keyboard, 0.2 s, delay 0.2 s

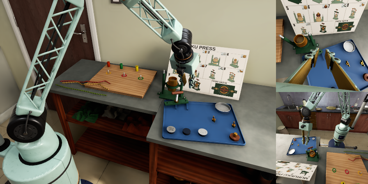R 268 621 973, 25 88 40, 81 3 -58, 29. Base. Camera 806, -2 57 82, 100 3 0

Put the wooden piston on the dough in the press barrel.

> d28 f12 s36 e6 x1
